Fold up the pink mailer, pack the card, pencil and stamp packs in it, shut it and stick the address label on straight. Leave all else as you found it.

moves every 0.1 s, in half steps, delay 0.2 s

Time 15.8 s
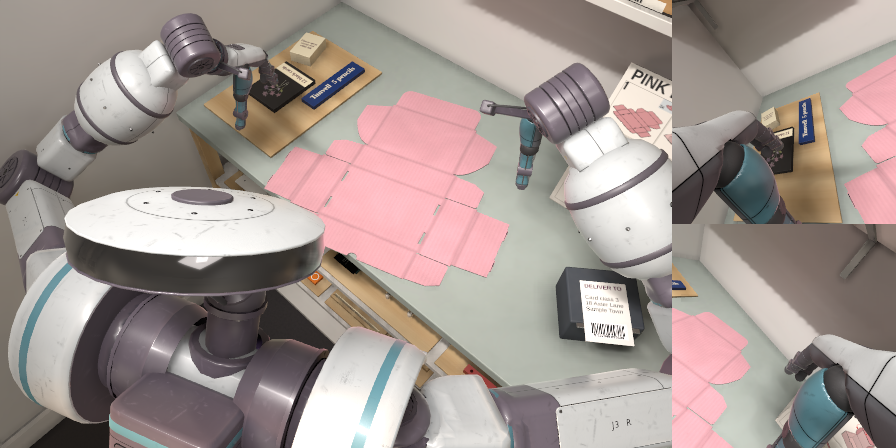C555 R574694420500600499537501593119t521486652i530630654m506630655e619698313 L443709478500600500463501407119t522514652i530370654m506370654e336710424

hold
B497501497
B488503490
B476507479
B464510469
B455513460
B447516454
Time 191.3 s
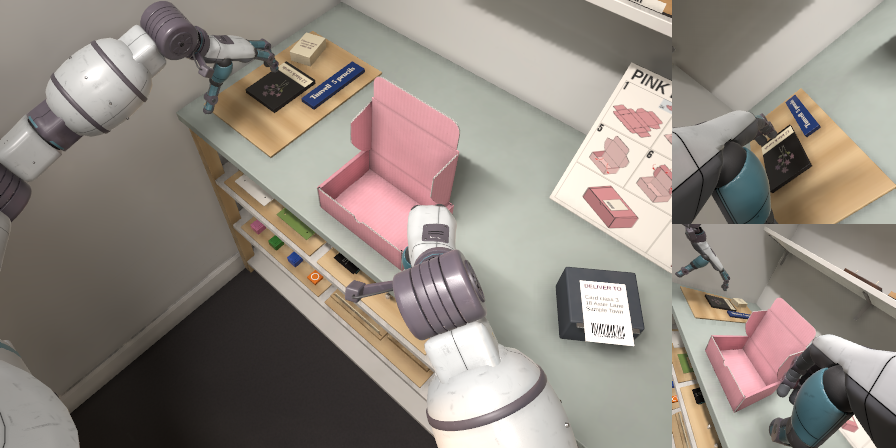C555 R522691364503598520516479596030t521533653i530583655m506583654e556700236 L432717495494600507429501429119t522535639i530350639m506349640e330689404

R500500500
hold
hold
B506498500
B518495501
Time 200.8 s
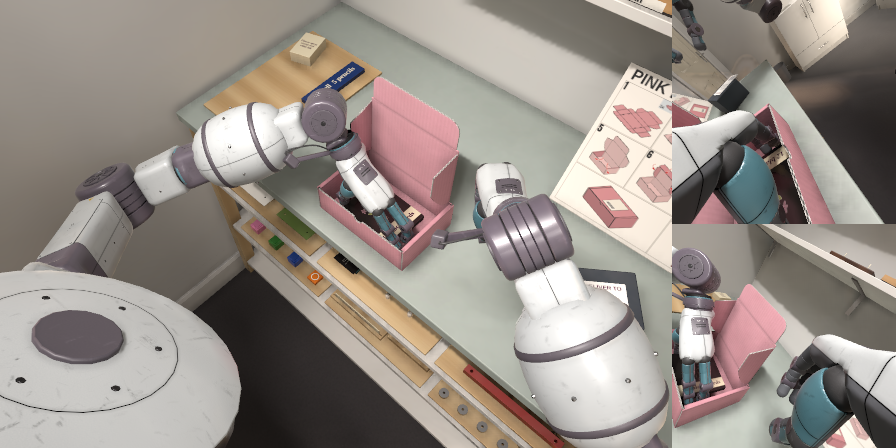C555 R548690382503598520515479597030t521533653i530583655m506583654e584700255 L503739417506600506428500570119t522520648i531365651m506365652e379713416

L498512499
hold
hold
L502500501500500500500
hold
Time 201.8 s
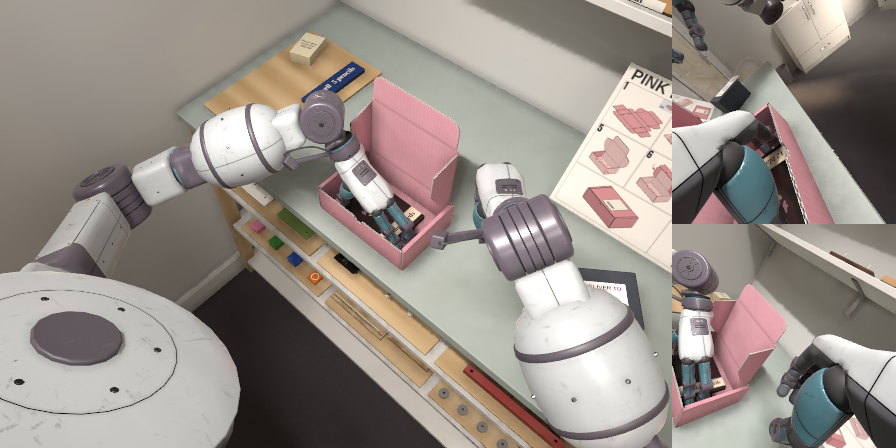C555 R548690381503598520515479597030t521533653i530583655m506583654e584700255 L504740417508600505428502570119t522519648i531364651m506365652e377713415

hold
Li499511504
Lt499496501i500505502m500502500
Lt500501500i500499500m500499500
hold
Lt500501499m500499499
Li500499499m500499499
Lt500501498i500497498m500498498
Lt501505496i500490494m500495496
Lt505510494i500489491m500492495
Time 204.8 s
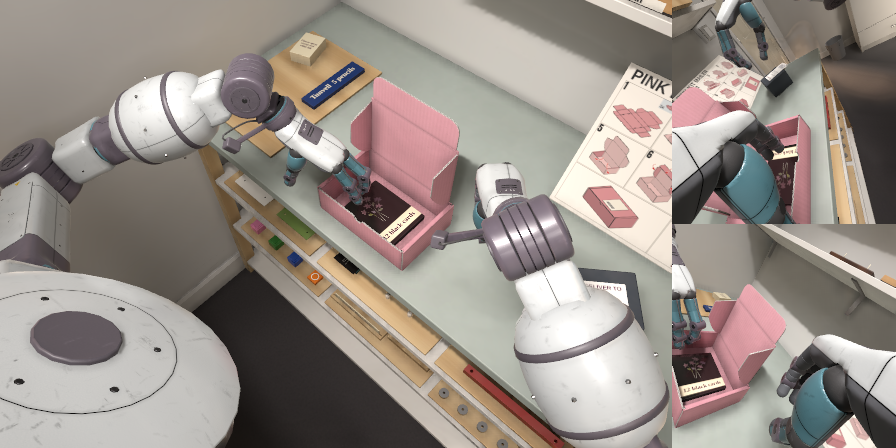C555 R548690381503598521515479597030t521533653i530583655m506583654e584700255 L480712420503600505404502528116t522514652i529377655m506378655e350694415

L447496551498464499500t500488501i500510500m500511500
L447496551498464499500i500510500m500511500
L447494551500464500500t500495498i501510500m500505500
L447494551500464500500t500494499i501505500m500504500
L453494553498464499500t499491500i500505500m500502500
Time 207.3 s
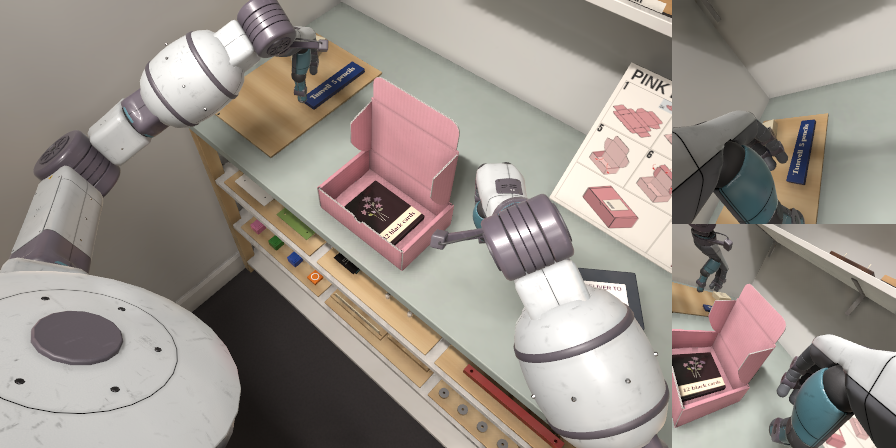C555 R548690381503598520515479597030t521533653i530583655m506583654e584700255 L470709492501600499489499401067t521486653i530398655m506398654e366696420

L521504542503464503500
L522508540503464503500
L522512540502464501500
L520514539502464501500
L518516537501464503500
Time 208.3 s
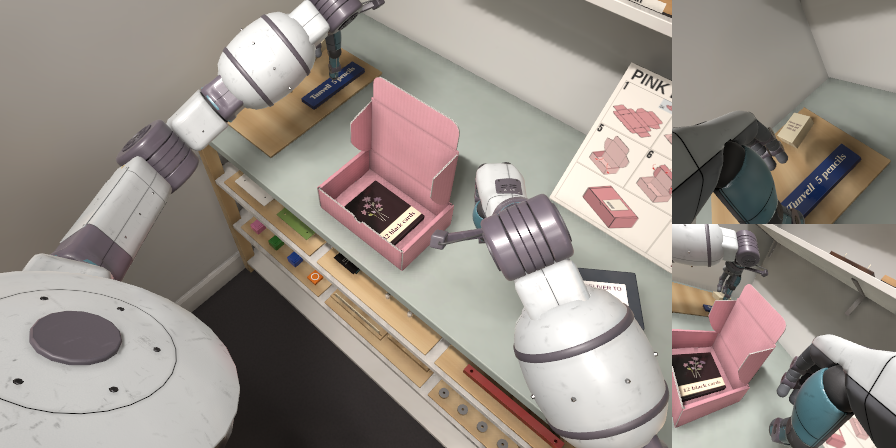C555 R548690381503598520515479597030t521533653i530583655m506583654e584700255 L479716515501600499555499417067t521486653i530398655m506398654e404696425

L514512520503480503500
L509506512504488501500
L506502502502496501500
hold
hold
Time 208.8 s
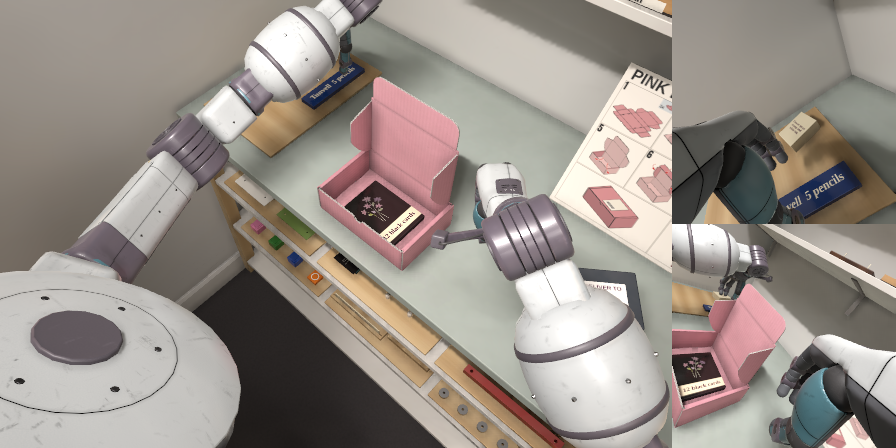C555 R548690381503598520515479597030t521533653i530583655m506583654e584700255 L482720522500600500571500430067t521486653i530398655m506398654e419692424

hold
hold
L499530502e496508500
L499562504e495520496
L499578504
L499572502
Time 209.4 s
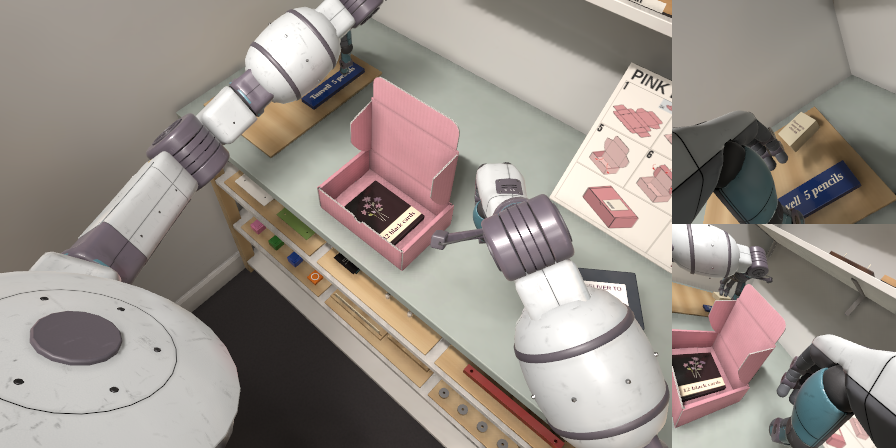C555 R548690381503598520515479597030t521533653i530583655m506583654e584700255 L482722521500600500571500430067t521486653i530398655m506398654e419692424

L497554501
L500534500
L501514498
L501514498
Lt500497500i500504500m500504500
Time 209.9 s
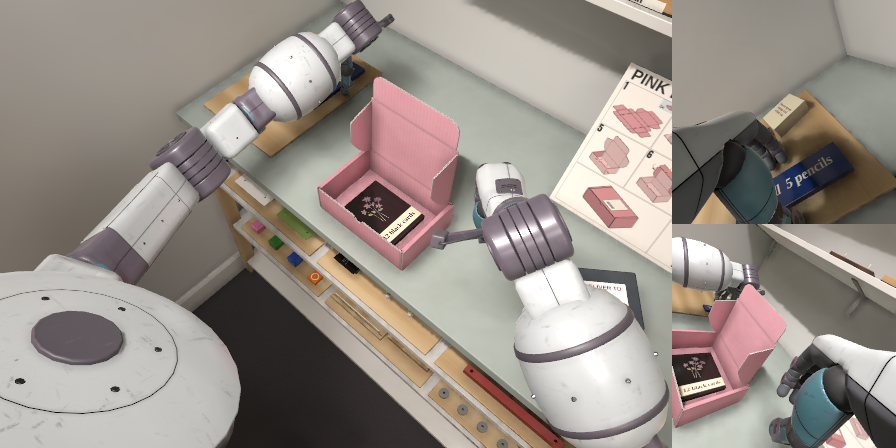C555 R548690381503598520515479597030t521533653i530583655m506583654e584700255 L482738522500600500571500430067t521486653i530398655m506398654e419698422

Lt500493500i500507500m500507500
Lt500490500i500511500m500510500
Lt500488500i500512500m500511500
Lt500488500i500512500m500511500
Lt500489500i500512500m500506500
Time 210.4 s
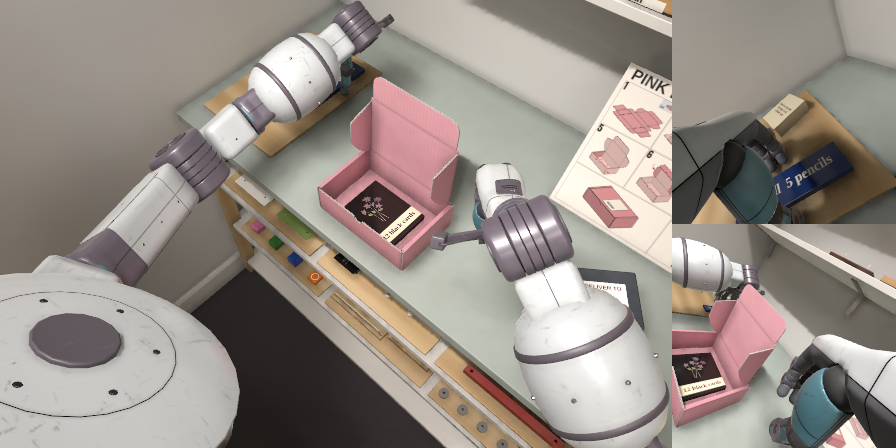C555 R548690381503598521515479597030t521533653i530583655m506583654e584700255 L482737522501600501571500430060t521484653i530402655m506404654e419699422

Lt500489500i500506500m500505500
Lt500501500i500507500m499500500
Lt501496499i500503499m500502499
Lt501491498i500506498m500504499
Lt501484497i500508498m501505499
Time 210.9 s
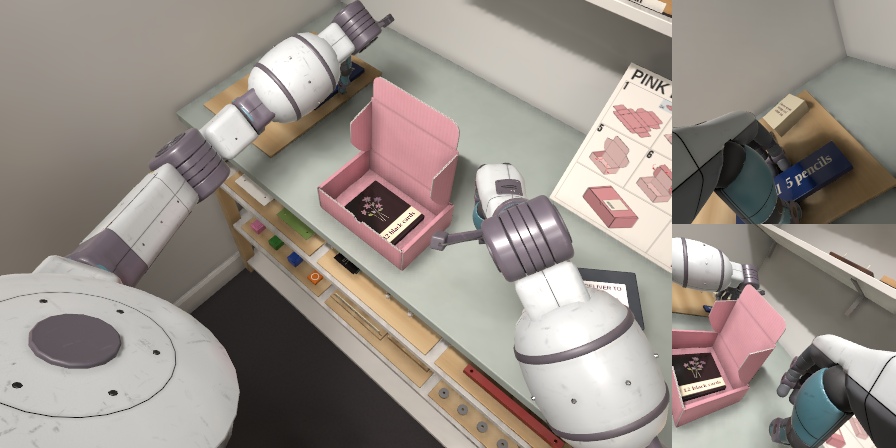C555 R548690381503598521515479597030t521533653i530583655m506583654e584700255 L482737522501600501571500430042t521476654i530413655m506413655e419699422

Lt501485497m500504499
Lt501484498i500508499m500505499
hold
hold
L499502502
L500486500
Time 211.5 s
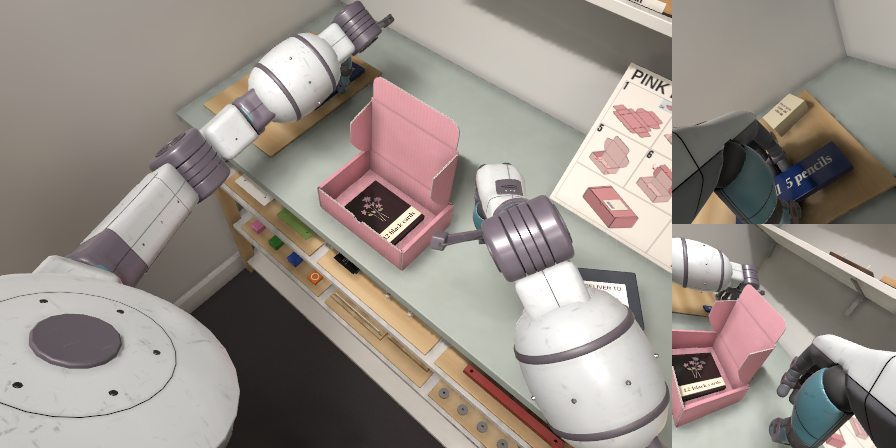C555 R548690381503598521515479597030t521533653i530583655m506583654e584700255 L482737522501600501571500430040t521475653i530415655m506415654e419699422

L500450500
L498414495500502500500
L490412481500510500500e467474514
L484432468500520500500e442490513
L475450457498528499500
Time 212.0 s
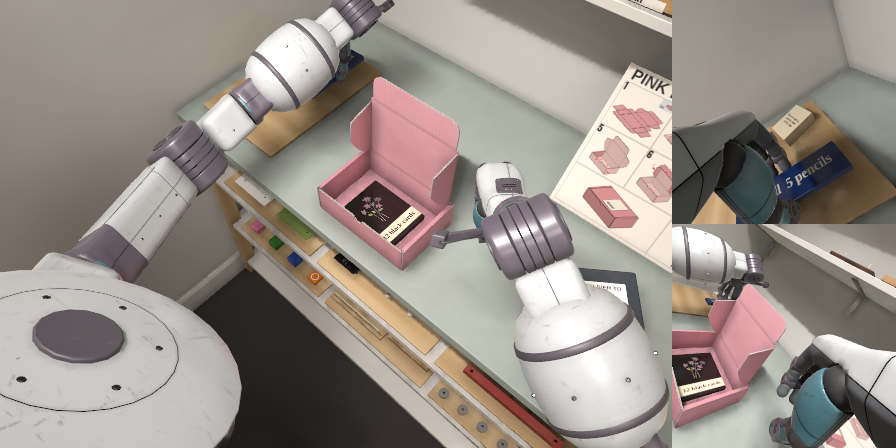C555 R548690382503598520515479597030t521533653i530583655m506583654e584700255 L482725521501600501570500429039t521475653i530414655m506415655e418695424

L469462446497534501500
L467468439497536501500
L468472435498538499500
L467478434496538499500
L464484436496538500500e405498491
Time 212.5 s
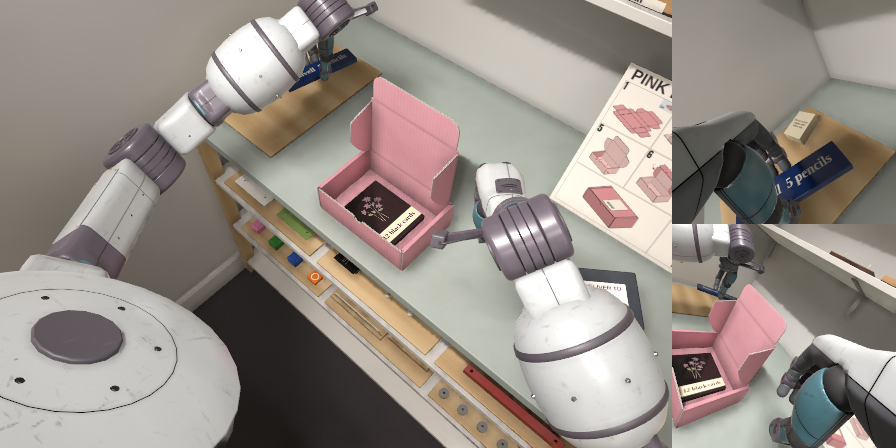C555 R548690382503598520515479597030t521533653i530583655m506583654e584700255 L474713507500600501547501412039t521475653i530414655m506415655e397697425

L464490436496536500500e405496486
L465494434496536499500e406494483
L465496432496538499500e403490479
L464498431498538499500e402482477
L464500431498538499500
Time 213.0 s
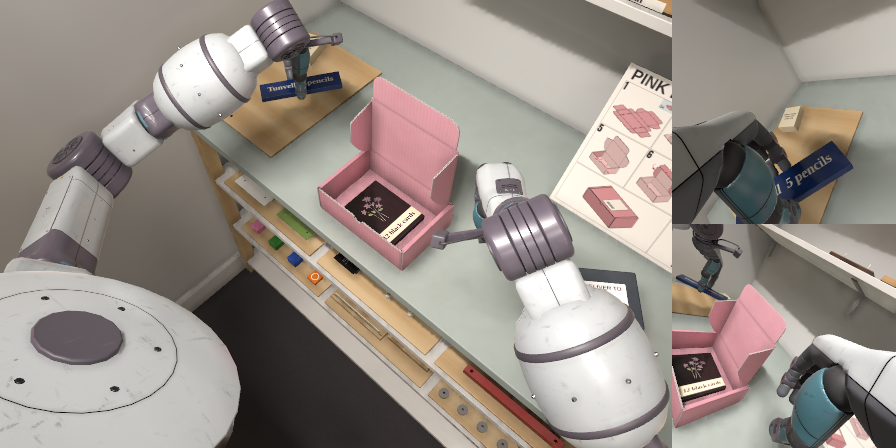C555 R548690382503598521515479597030t521533653i530583655m506583654e584700255 L465709489500600501513501401039t521475653i530414655m506415655e371697421

L464500431496538499500
L463502433496536499500
L464500431496536499500
L468500431496538499500
L474500431496538499500
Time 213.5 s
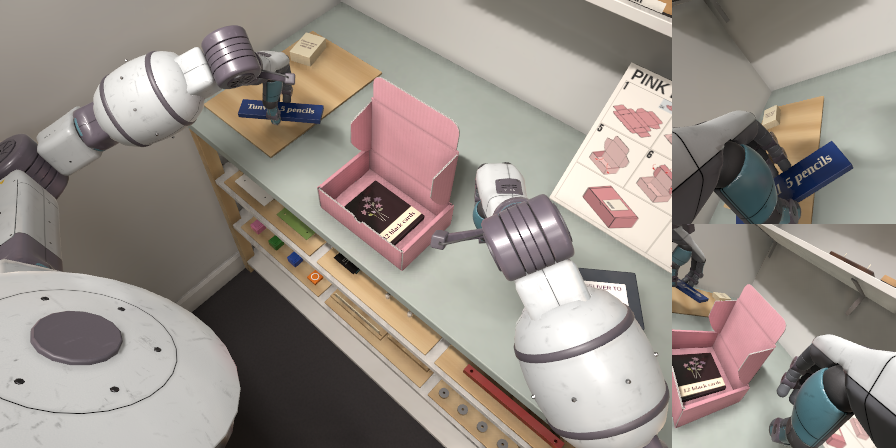C555 R548690381503598521515479597030t521533653i530583655m506583654e584700255 L455709471500600501478501402039t521475653i530414655m506415655e345690414

L488502434498538499500
L505502436498538499500
L525506437496536499500
L540508438496536499500
L556510433496530499500e531546514
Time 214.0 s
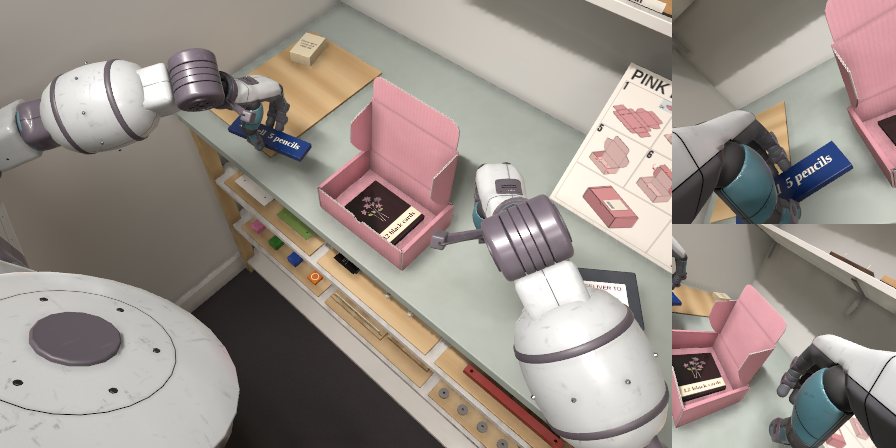C555 R548690381503598521515479597030t521533653i530583655m506583654e584700255 L452710452499600501446501416039t521475653i530414655m506415655e326672406

L567508427498520499500e556574523
L576506426498510499500e573588529
L578508426
L580506427
L579506429
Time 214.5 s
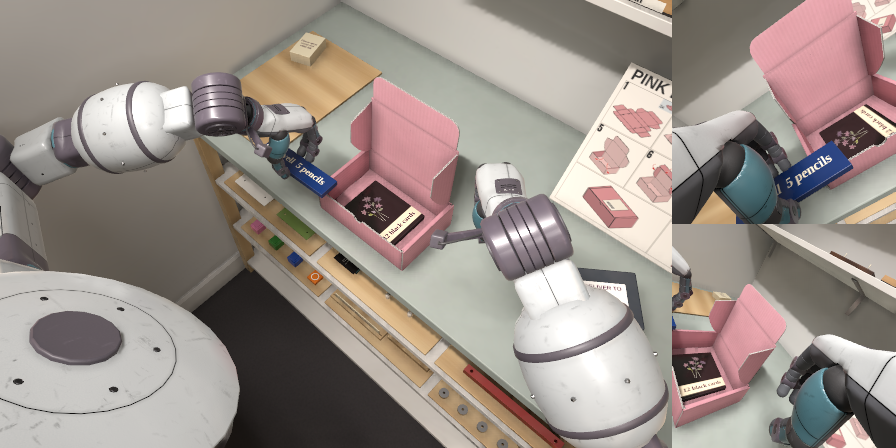C555 R548690381503598520515479597030t521533653i530583655m506583654e584700255 L469712433500600500430500428039t521475653i530414655m506415655e336685410

L578510444
L580516461
L589522484
L592526498i500509498m500506498
L576522502
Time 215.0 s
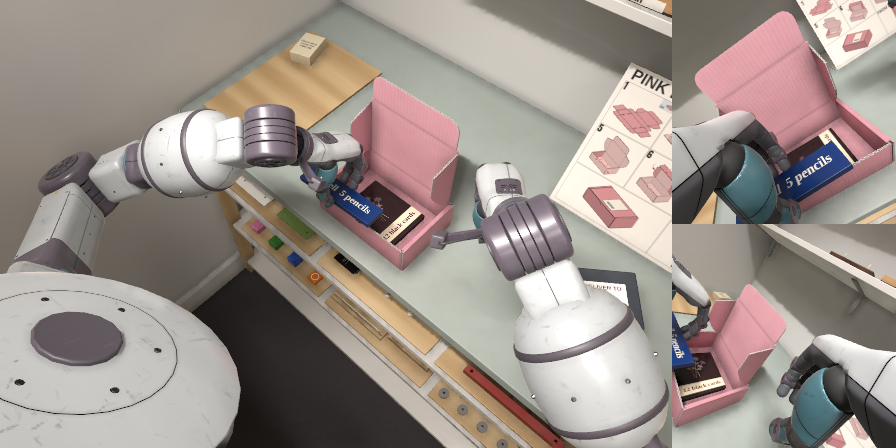C555 R548690381503598520515479597030t521533653i530583655m506583654e584700255 L491715419500600499431500428039t521475653i530414655m506415655e365705416

L550514503503502499500
L523506502
L504502500501500498500
hold
L499500502
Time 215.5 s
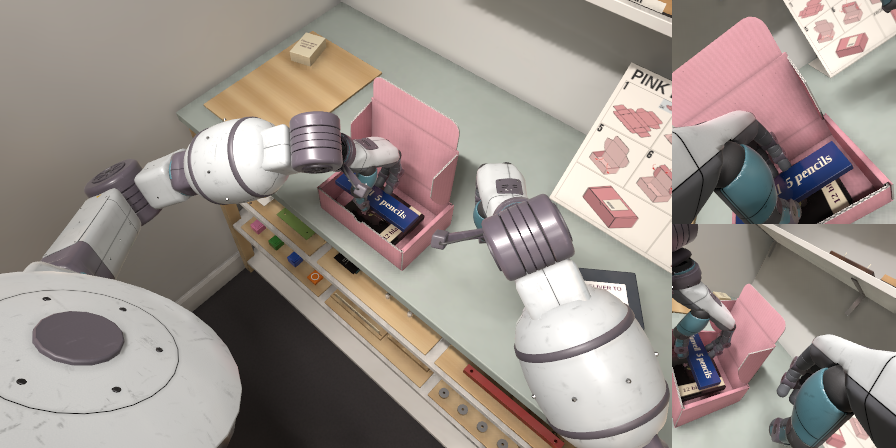C555 R548690381503598520515479597030t521533653i530583655m506583654e584700255 L506719419500600500430500429039t521475653i530415655m505415655e383712417

hold
hold
L508526507
L515554512e495514492
L513570511
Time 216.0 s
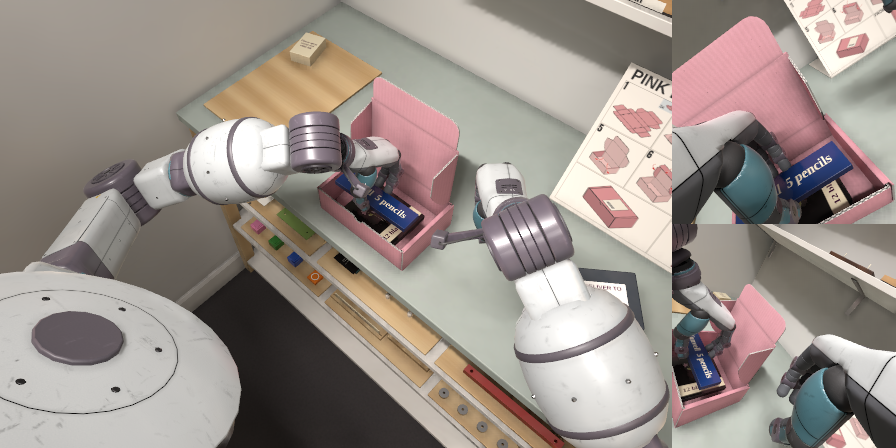C555 R548690381503598520515479597030t521533653i530583655m506583654e584700255 L506719419500600500430500428039t521475653i530415655m505415655e383712417

L507568509
L503550503
L500526500
L500512500
L500512500
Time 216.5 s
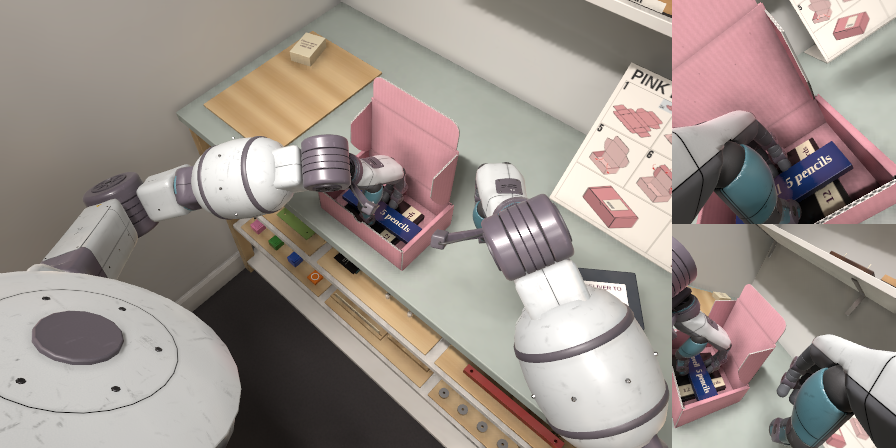C555 R548690382503598520515479597030t521533653i530583655m506583654e584700255 L508735422500600500430500428039t521475653i530415655m505415655e381717414

L500512500
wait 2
L501502503500500500500
hold
L500502500
hold
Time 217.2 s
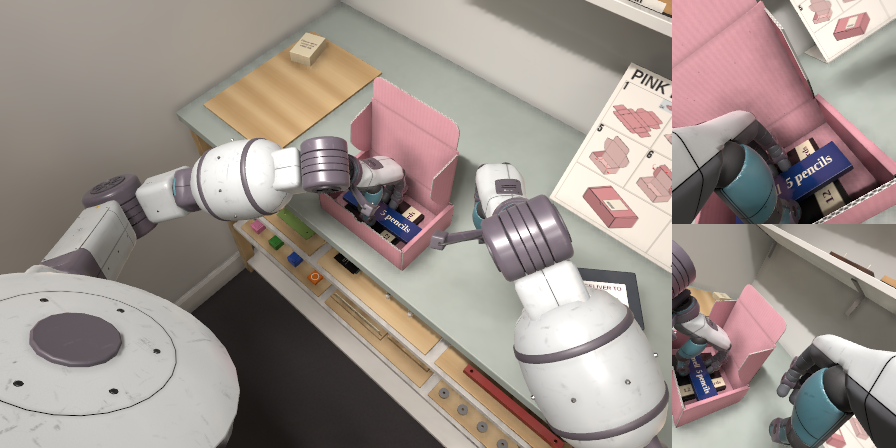C555 R548690381503598520515479597030t521533653i530583655m506583654e584700255 L509735422501600500430500428039t521475654i530415655m505415654e380718413

hold
L500502500
L500500500
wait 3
Lt500491499i500505499m500504499
Lt500499500i500501500m500501500
Lt500501500i500499500m500499500
hold
Lt500500499i500499500m500499500
Lt500501500i500499500m500499500
Lt500504500i500495500m500495500
Lt500506500i500489500m500491500
Lt500504500i500488500
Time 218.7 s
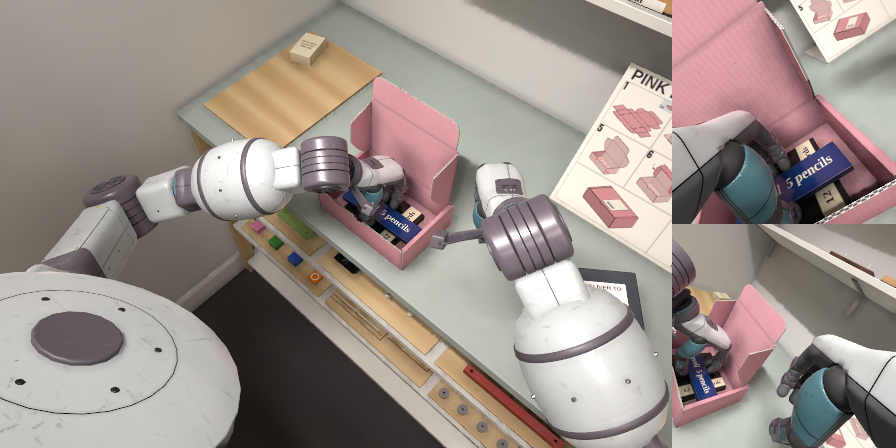C555 R548690381503598520515479597030t521533653i530583655m506583654e584700255 L509735422501600500430500428044t521477653i530413655m505413655e380718413

Lt500501500i499490499
Lt500498500i499495499
Li500502500
L500486500
L499450497i500504501
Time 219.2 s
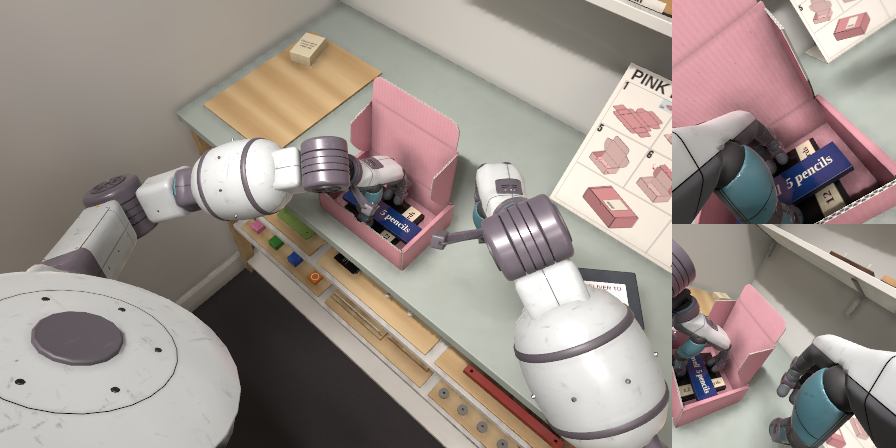C555 R548690381503598520515479597030t521533653i530583655m506583654e584700255 L509735422501600500430500428059t521481653i530400654m505405655e380718413

L492424493i500502500
L481424489
L465438481499498502500t500503500i500498500m500497500
L445452471501496503500t500506500i500494500m500493500
L430466470501496503500t500509500i500491500m500490500e449472505
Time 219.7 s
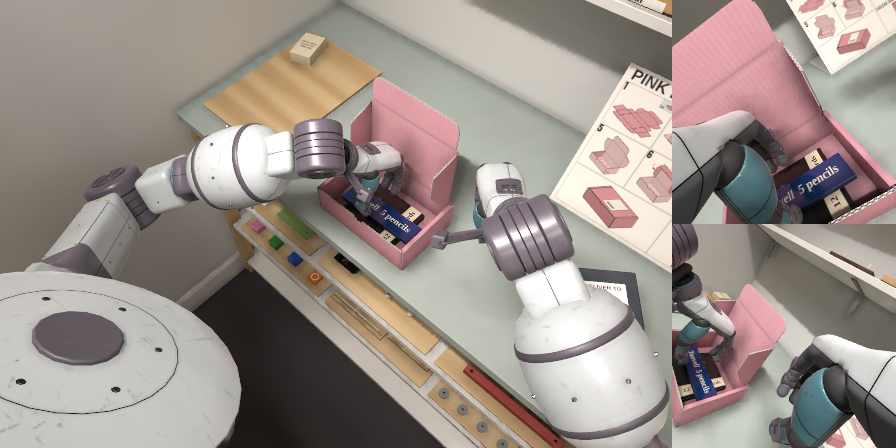C555 R548690381503598520515479597030t521533653i530583655m506583654e584700255 L507722420501600500430501428055t521480653i530404655m505404655e382714416

L424478481499496504500t500511500i500489500m500489500e434468501
L425484500499496504500t500512500i500489500m500489500
L426488526499496502500t500512500i500489500m500489500
L426492550499496502500t501512500i500489500m501489500
L424492568499496502500t501510500i500490500m501490500
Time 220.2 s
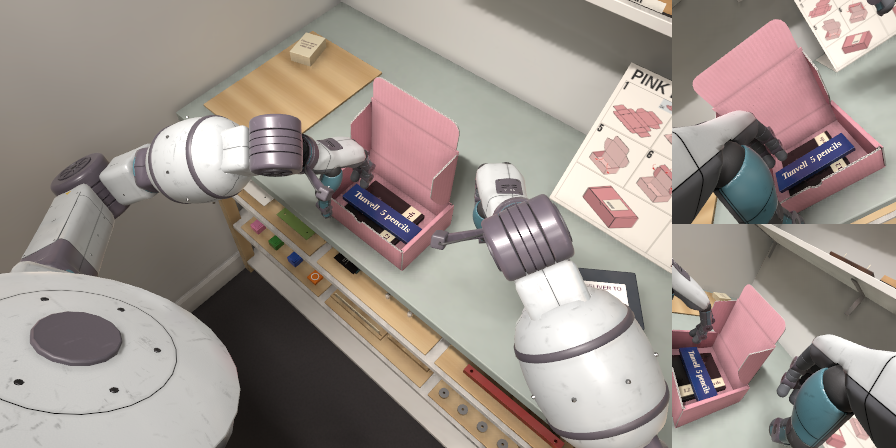C555 R548690381503598521515479597030t521533653i530583655m506583654e584700255 L489713415499600501433500426080t521492654i530391655m505391655e368706417

L423492576501494503500
L422492578501494503500
L423492576501496503500
L427492577502496501500e414408473
L441492580502494501500e439422480
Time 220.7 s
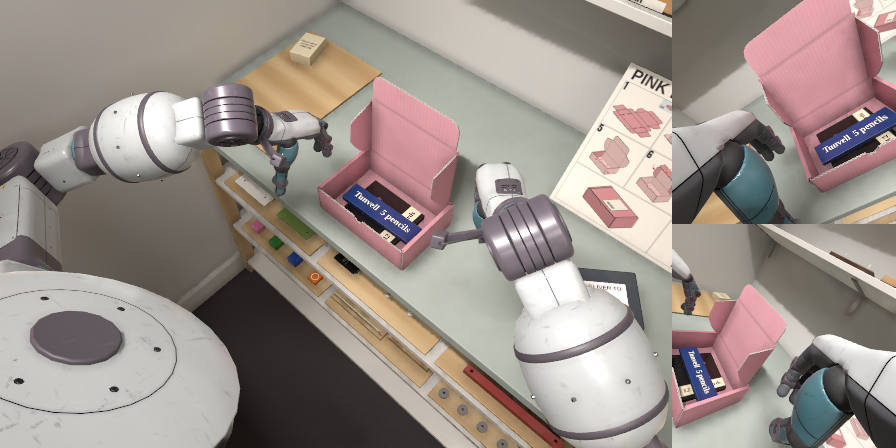C555 R548690381503598521515479597030t521533653i530583655m506583654e584700255 L468711433498600502436500423107t522506654i530378655m506378655e342691412

L461494588502494501500
L484500594500494500500
L501502603501494503500
L512502607
L516502606504496501500
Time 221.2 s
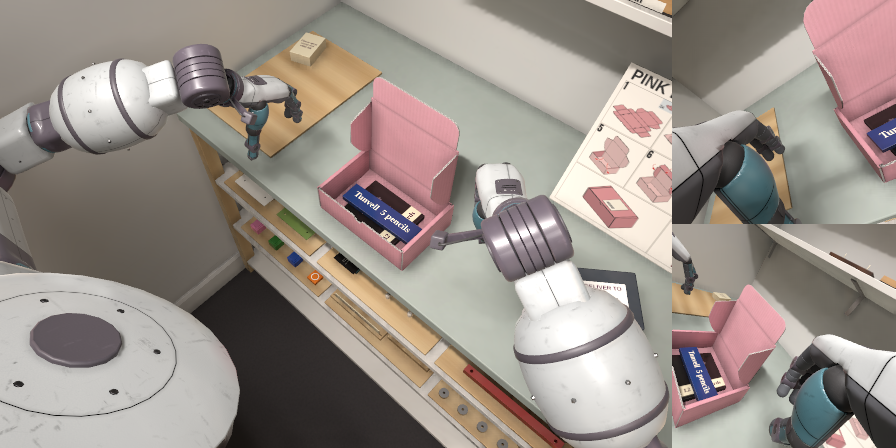C555 R548690381503598521515479597030t521533653i530583655m506583654e584700255 L455709456497600502440500420107t522506654i530378655m506378655e330677408

L516500606504494501500
L516500606504494501500
L516500606504494501500
L516500608
L516500608504496501500
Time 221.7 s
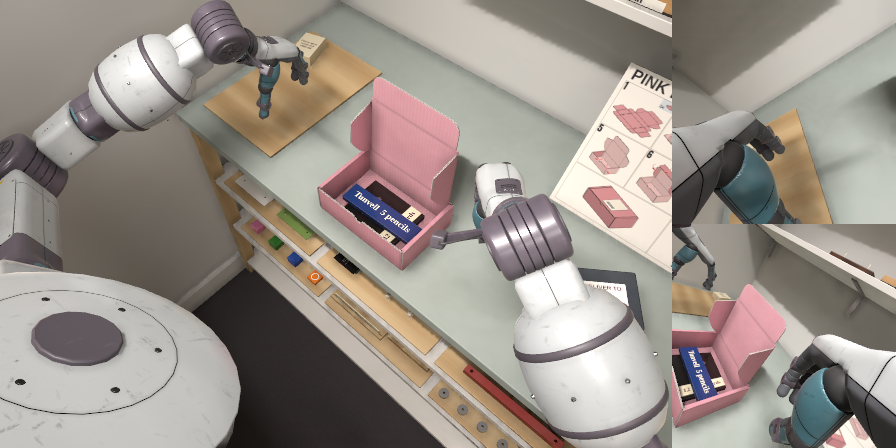C555 R548690381503598520515479597030t521533653i530583655m506583654e584700255 L458709485495600502443499418107t522506654i530378655m506378655e347690415

L516500606506494502500e576502526
L518502607506494502500e578494526
L516502606506494502500
L516508606
L517516604506496502500
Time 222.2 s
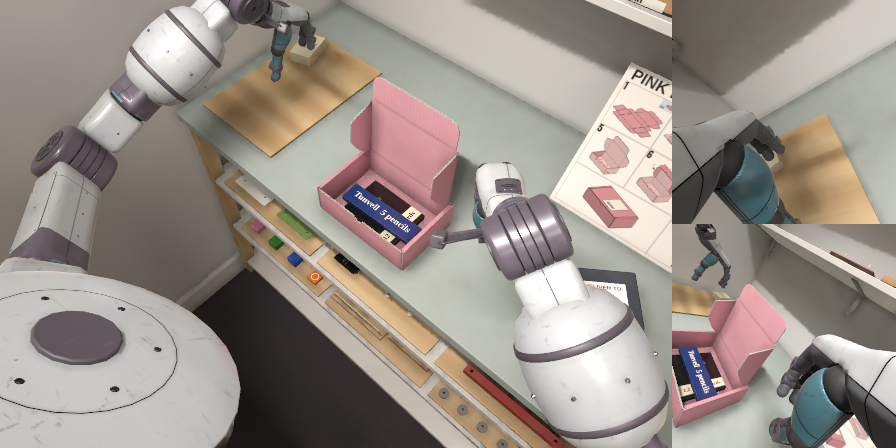C555 R548690381503598520515479597030t521533653i530583655m506583654e584700255 L461710515494600502447499415107t522506654i530378655m506378655e368693422

L517526604506494502500
L517530604506494502500
L515528593506496502500
L513520569506496502500
L508512541
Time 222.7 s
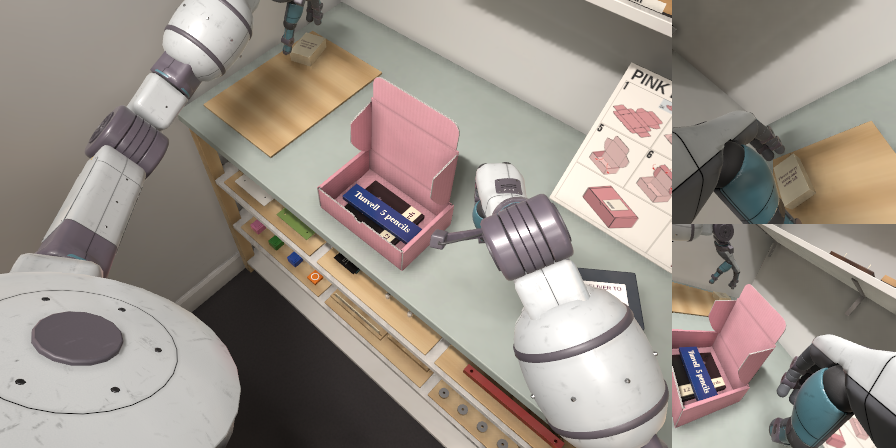C555 R548690381503598520515479597030t521533653i530583655m506583654e584700255 L465715544492600503451498413107t522506654i530378655m506378655e395687428

L505504517
hold
L502498501
hold
hold
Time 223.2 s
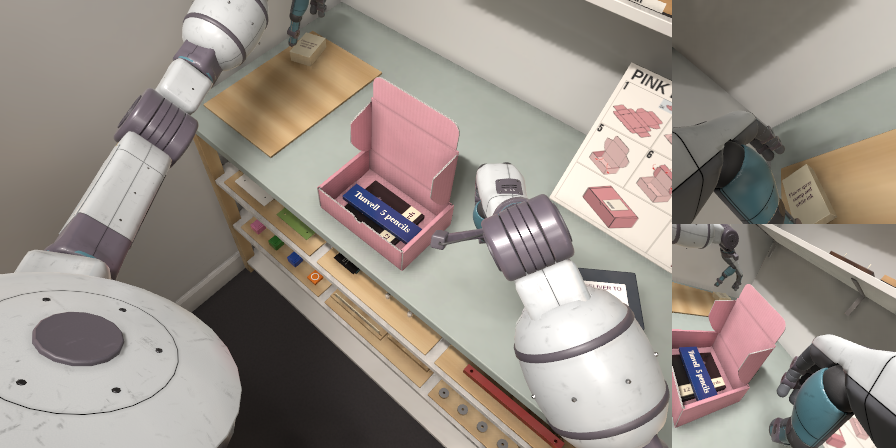C555 R548690381503598520515479597030t521533653i530583655m506583654e584700255 L467718554491600504453500412107t522506654i530378655m506378655e407680429

hold
L501532498
L501564498
L502578501
L502572501
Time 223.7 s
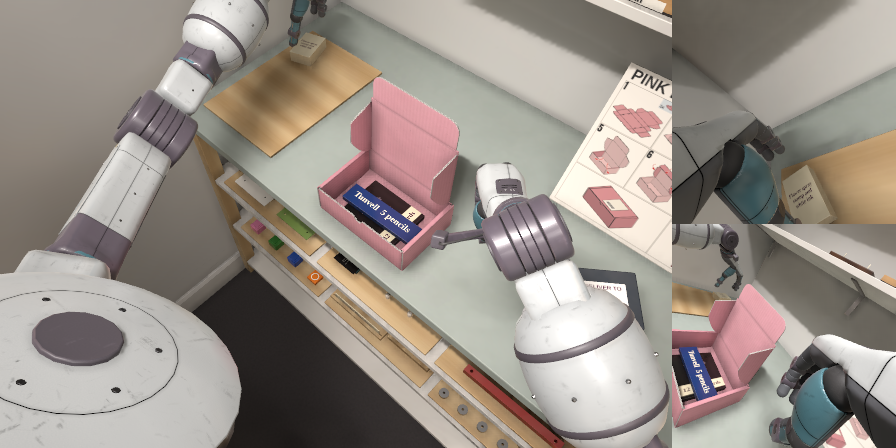C555 R548690381503598521515479597030t521533653i530583655m506583654e584700255 L467720554491599505453500412107t522506654i530378655m506378655e407682429

L501552498
L500530500
L498512499
hold
hold
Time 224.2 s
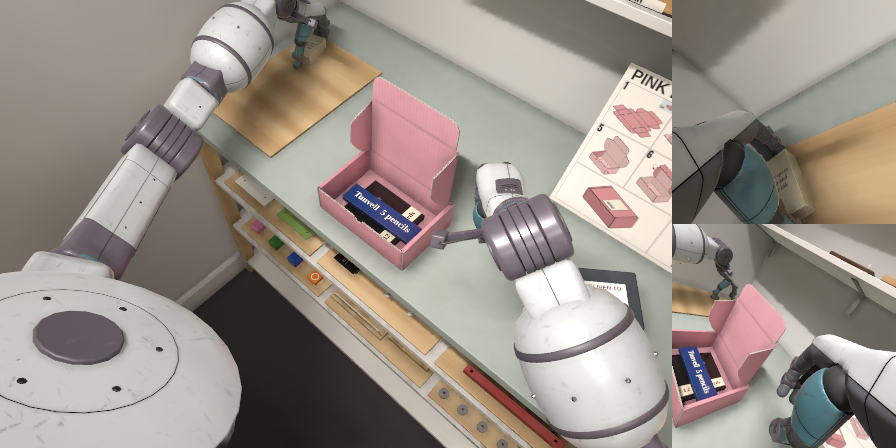C555 R548690382503598520515479597030t521533653i530583655m506583654e584700255 L467736554491599505453500412107t522506654i530378655m506378655e408688427

hold
Lt500498500i500503500m500503500
Lt500494500i500506500m500506500
Lt500491500i500509500m500509500
Lt499490500i500510500m500511500
Lt499490500i500510500m499511500
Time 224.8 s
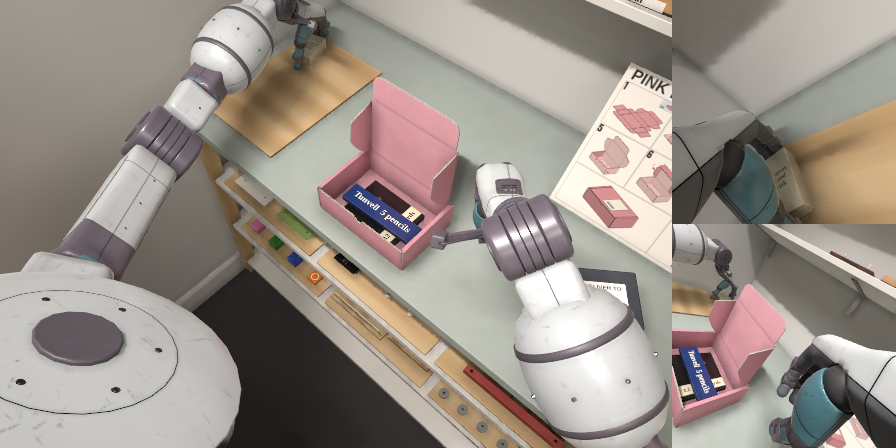C555 R548690381503598520515479597030t521533653i530583655m506583654e584700255 L467737554491600505453500412099t522502654i530383655m506382655e408689427

Lt499490500i500510500m499510500
Lt500501500i500499500m499500500
Lt500497500i500501500m500500499
Lt501491500i500504500m501502499
Lt501486500i500508500m501504499
Lm500505500
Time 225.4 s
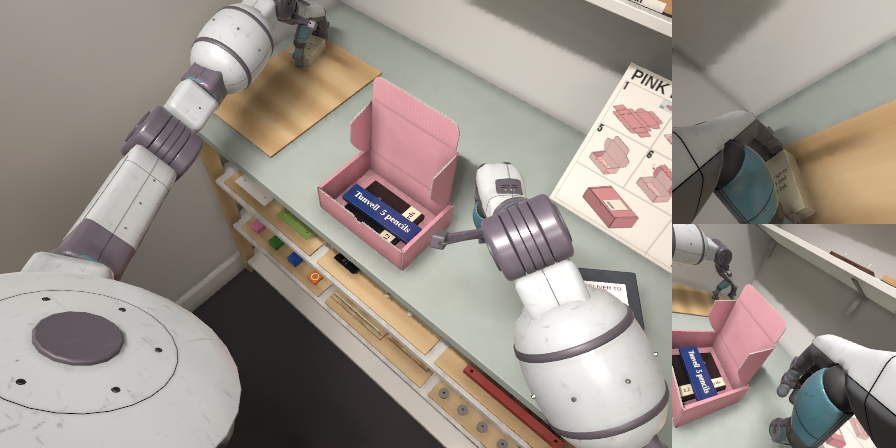C555 R548690381503598520515479597030t521533653i530583655m506583654e584700255 L467737554491600505453500412082t521494654i530391655m505391654e408689427

Lt500486500i500510500m500507500
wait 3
L500488500
L500472500
L500440500
L500416496500502500500e484466509
L497420480500510500500
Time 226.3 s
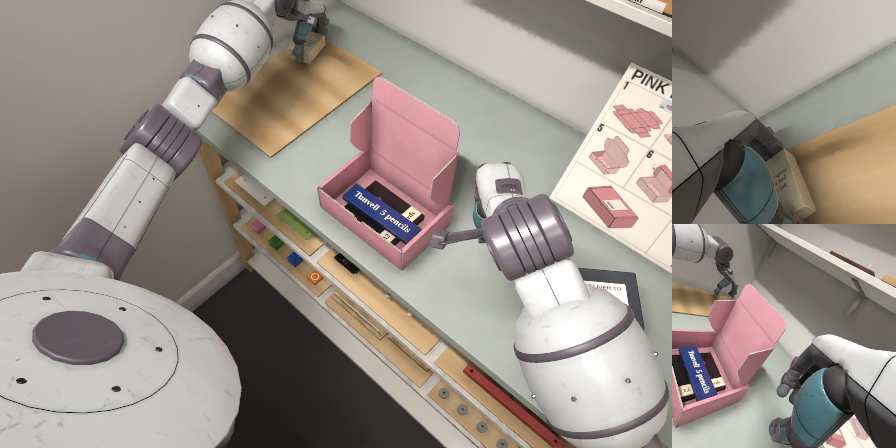C555 R548690382503598520515479597030t521533653i530583655m506583654e584700255 L467733554491599505453500412079t522493654i530393655m506393655e408688427

L492440463500518500500
L488462446500526500500
L486470433498532499500
L483476424497536501500
L484476422498538499500
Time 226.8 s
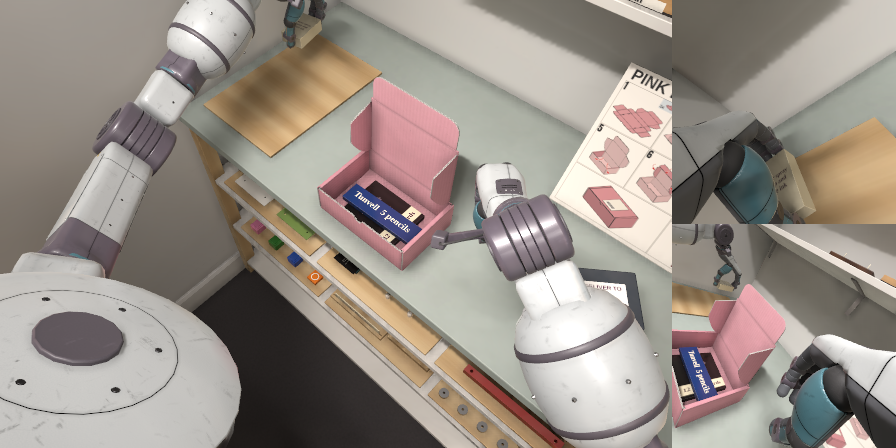C555 R548690381503598520515479597030t521533653i530583655m506583654e584700255 L465716544492599508440501420079t521493654i530393655m506393655e395686428

L485480420498538499500
L483484419496538499500
L482490421496538499500
L484494422496538500500
L485496420496538500500
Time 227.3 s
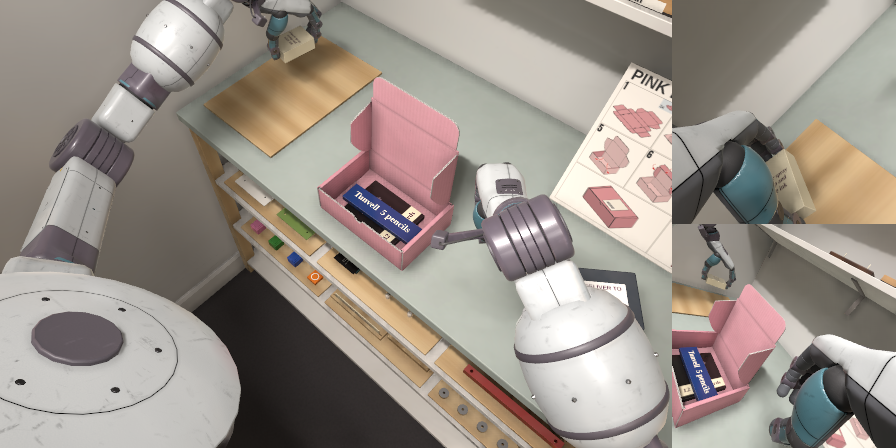C555 R548690381503598521515479597030t521533653i530583655m506583654e584700255 L461710523494599512416502446079t521493654i530393655m506393655e374692424

L483498419496538499500
L483500419498538499500e441496480
L483500419498536499500e445492482
L483500419496536500500e451492482
L483502419496538500500
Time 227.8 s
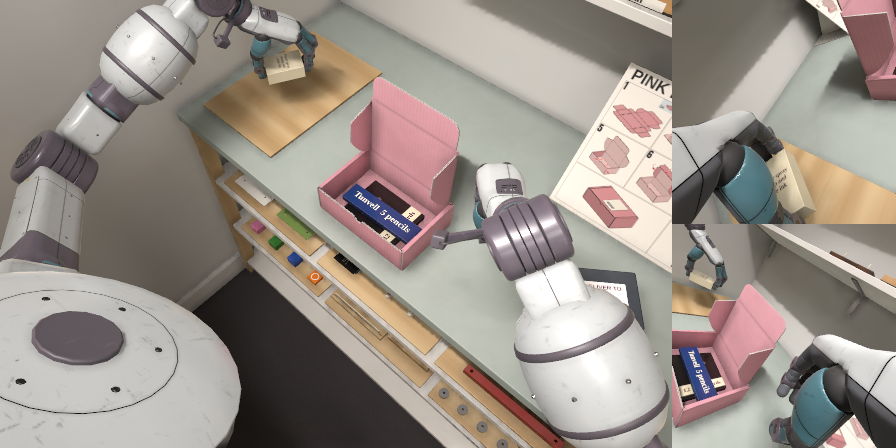C555 R548690381503598520515479597030t521533653i530583655m506583654e584700255 L457709501498599514402501478079t521493654i530393655m506393655e357692419

L483502419496538499500
L483502419496538499500
L483500419497538501500
L483500419497538501500
L485502420497538501500
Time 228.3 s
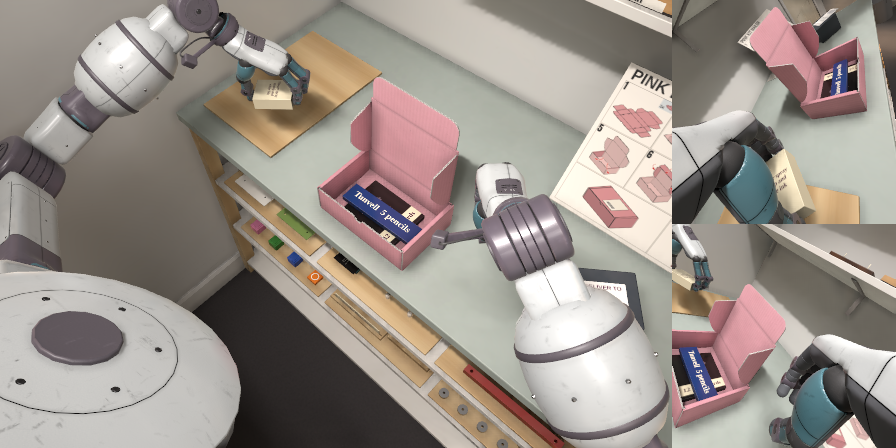C555 R548690381503598520515479597030t521533653i530583655m506583654e584700255 L452709479503599514401501513079t521493654i530393655m506393655e344690413

L489500421498538499500
L499502423498538499500
L508504426497538501500
L524508430497536501500
L540508432497536501500
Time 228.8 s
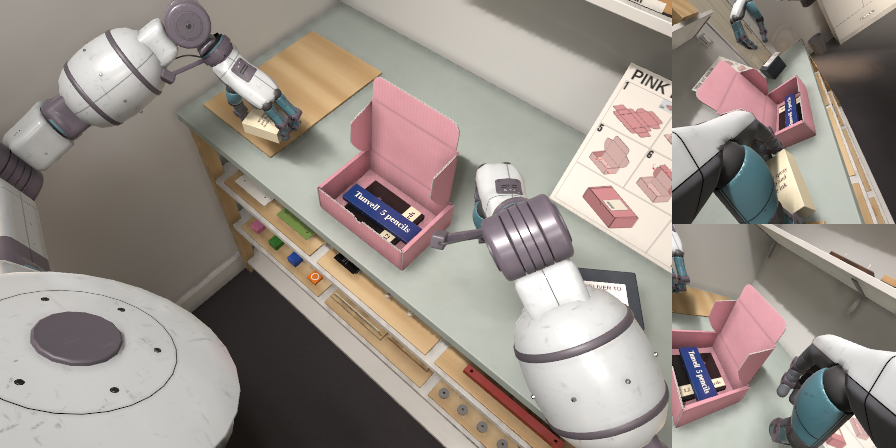C555 R548690381503598520515479597030t521533653i530583655m506583654e584700255 L450709458507599513412500547079t521493654i530393655m506393655e336687409

L556508429497532501500
L567508427497524501500e555536518
L574508425
L576506426498504499500
L577506424
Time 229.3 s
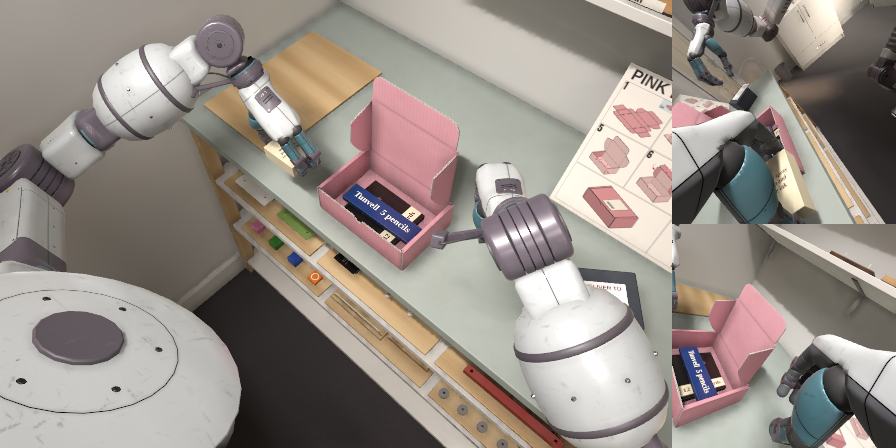C555 R548690382503598520515479597030t521533653i530583655m506583654e584700255 L464712438509599510428499569079t521493654i530393655m506393655e346695413

L578506428
L579510442
L582514458
L590520476
L591526491
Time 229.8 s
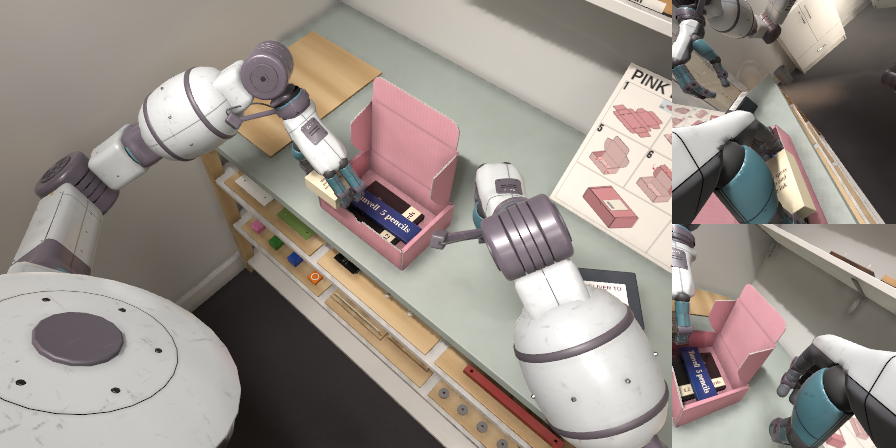C555 R548690381503598520515479597030t521533653i530583655m506583654e584700255 L485714420509599510428500570079t521493654i530393655m506393655e363705416

L573522499
L549514501
L523506500
hold
hold
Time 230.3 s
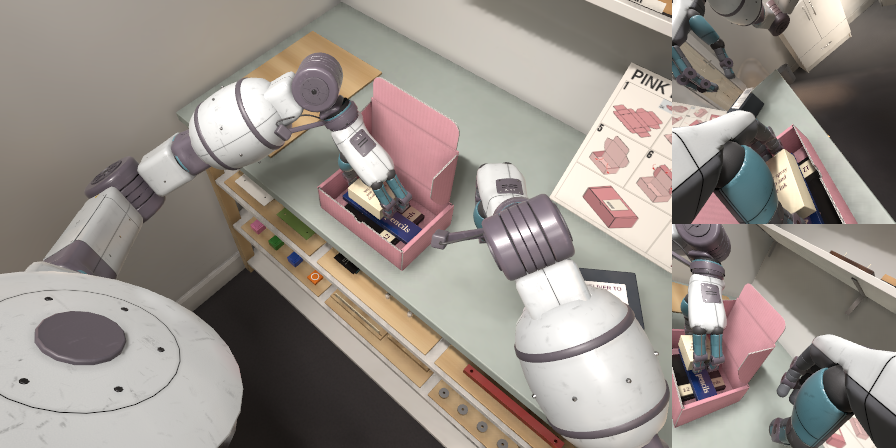C555 R548690382503598520515479597030t521533653i530583655m506583654e585700255 L504719418509599509429500570079t521493654i530393655m506393655e384711418

hold
L504520506
L509540510
L509548510
L508544507
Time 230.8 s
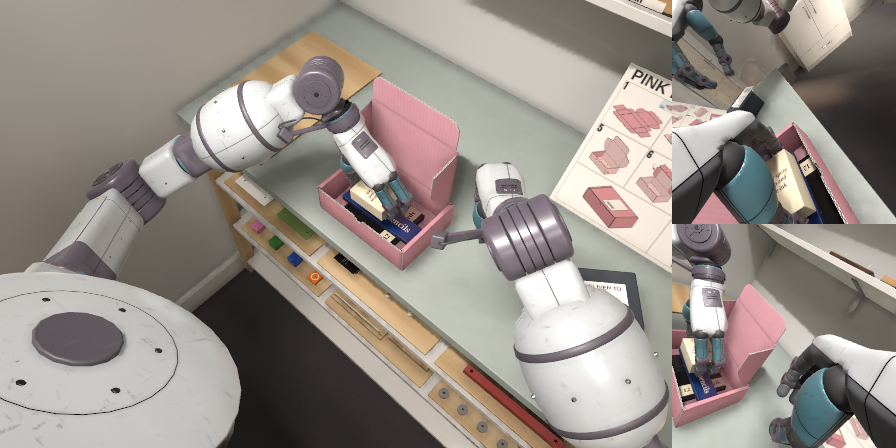C555 R548690381503598520515479597030t521533653i530583655m506583654e584700255 L505722419510599509428500570079t521493654i530393655m506393655e384712417

L503532503
L500520500
L500514500
L500514500
hold
